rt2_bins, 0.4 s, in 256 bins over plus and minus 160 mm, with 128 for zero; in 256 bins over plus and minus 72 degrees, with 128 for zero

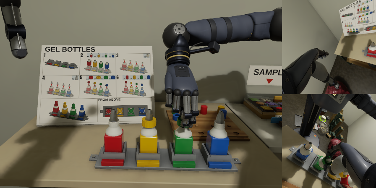R 446 -133 123, 0 0 -100, -69 72 0, 29, tips 15 24 124, 24 67 125, 6 69 125, -10 40 61, -21 40 55. L 523 227 323, 0 0 -100, -100 0 0, 96, tips 15 12 123, 21 -106 124, 4 -106 125, -13 -107 122, -28 -104 102. Base. Camera 201 323 351, 62 -72 -31, -75 -66 2

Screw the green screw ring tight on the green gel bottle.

0 128 128 128 128 128 50 220 128 131 127 128 127 128 128 127 127 128 129 126 128 128 127 128 128 128 128 128 128 0 128 128 128 128 128 128 128 128 128 128 128 128 128 128 128 128 128 128
